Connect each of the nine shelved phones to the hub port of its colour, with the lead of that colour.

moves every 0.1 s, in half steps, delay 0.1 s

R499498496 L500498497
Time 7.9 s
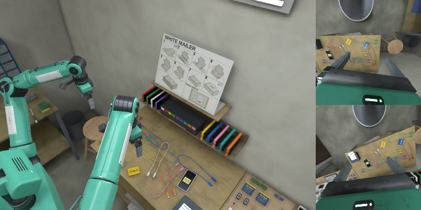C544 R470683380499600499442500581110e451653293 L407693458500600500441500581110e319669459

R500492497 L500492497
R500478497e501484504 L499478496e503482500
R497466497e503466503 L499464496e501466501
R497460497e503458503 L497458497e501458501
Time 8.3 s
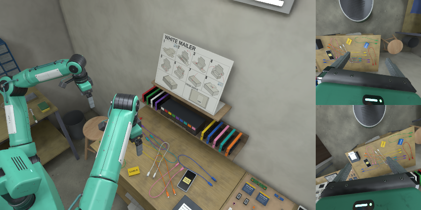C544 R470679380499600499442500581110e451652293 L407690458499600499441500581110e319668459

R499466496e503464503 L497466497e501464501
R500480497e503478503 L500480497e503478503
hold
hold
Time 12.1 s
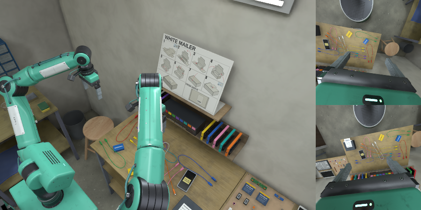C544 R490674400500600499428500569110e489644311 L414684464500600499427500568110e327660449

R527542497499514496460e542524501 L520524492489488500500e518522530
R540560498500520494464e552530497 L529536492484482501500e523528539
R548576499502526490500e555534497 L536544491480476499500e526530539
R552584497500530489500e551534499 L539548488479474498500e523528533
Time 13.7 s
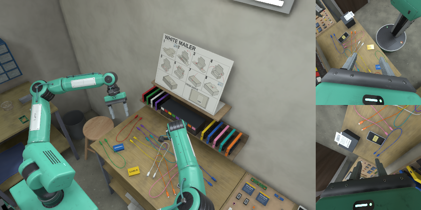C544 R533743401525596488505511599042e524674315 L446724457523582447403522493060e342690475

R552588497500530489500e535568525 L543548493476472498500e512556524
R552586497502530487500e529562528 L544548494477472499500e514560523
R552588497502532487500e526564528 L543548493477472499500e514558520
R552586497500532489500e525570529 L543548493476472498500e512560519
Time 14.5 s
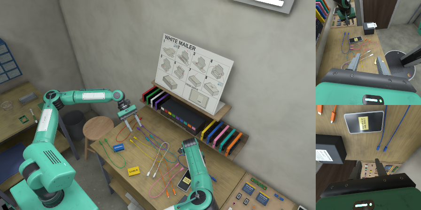C544 R558783401533591474552506585042e535702327 L466747455549560437417511446051e346715484

R547578506502524490500 L537542495479476498500e513556507
R542570510500518492500 L531534495482478498500e510546505
R534556515500512494500 L520524498487484498500e510534502
R525540518 L513514499493492498500e510528502
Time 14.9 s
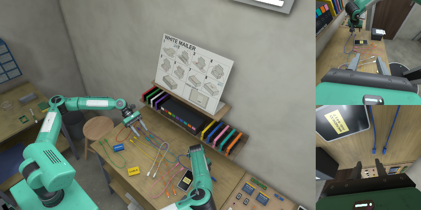C544 R568801402534588468568501573042e536716335 L475757454561549438428502430051e347727485

R517522515 L507502499497496500500e507518502
R510512507501500499500 Le506502500
R501508501
hold
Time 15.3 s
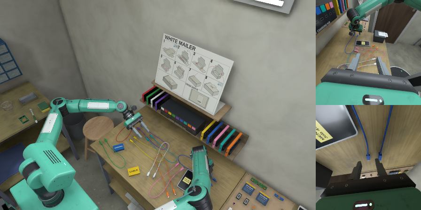C544 R573808405534588467570500572042e535722340 L477759455564547439431500427051e348730485

hold
hold
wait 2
L499498496
R499496496
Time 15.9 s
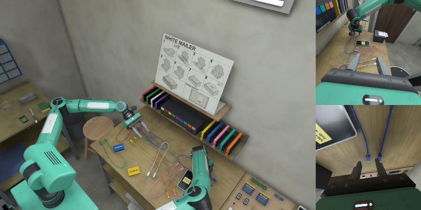C544 R573808405534588467570500572042e535722340 L477759455564547439431500427051e348730485

hold
hold
hold
R499500499500504500477
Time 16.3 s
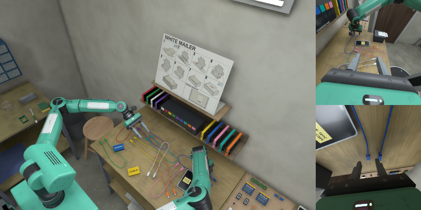C544 R573808405534588467570500572042e535722340 L477759454564547439431500427051e348730485

R500500497500508500500
R501504499501512501500
R501508499501514501500
R500514497500510500500
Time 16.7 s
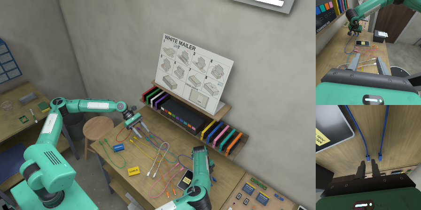C544 R573809405531589465575500567019e535723341 L477759454564547439431500427051e348730485

R500518497501506499500
R499516499
R499510499500500500500
hold
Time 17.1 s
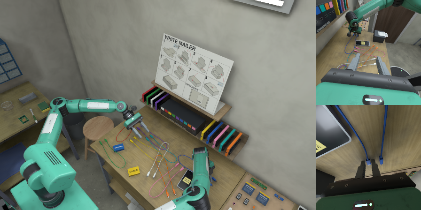C544 R573813405530589464577500563019e534726342 L477759454564547439431500427051e348730485

hold
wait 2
R499498499500500500481
hold
hold
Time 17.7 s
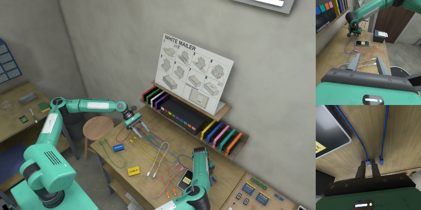C544 R573813405530589464577500564012e534727342 L477759454564547439431500427051e348730485

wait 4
R500492497
R499484496
R496470496
R496464496
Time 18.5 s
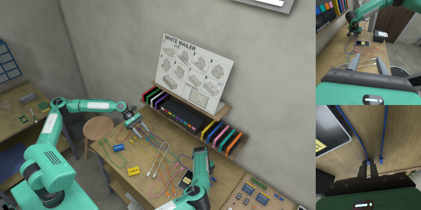C544 R573812405530588464577500564011e534726342 L477759454564547439431500427051e348730485

R496476496
R499490496
hold
hold
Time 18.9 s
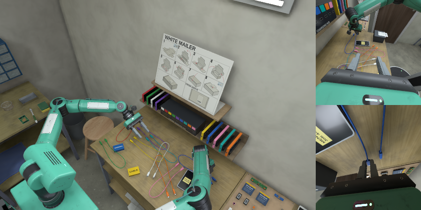C544 R573807405530589464577500564011e535723341 L477759454564547439431500427051e348730485

R495492494
R488482487
R482466481503498500500
R475454479506496500500
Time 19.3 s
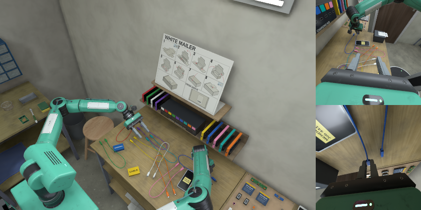C544 R571804403530589464577500564011e535721339 L477759454564547439431500427051e348730485

R472446485510490502500
R470440495514484500500
R472438505518478502500
R474438513523474501500
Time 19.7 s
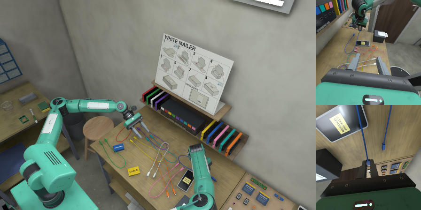C544 R565792401533591476570494571011e538713328 L477759454564547439431500427051e348730485

R475440518525474501500e504472452
R474438519524472502500e503476453
R475438518524472502500e503482453
R474438519525472501500
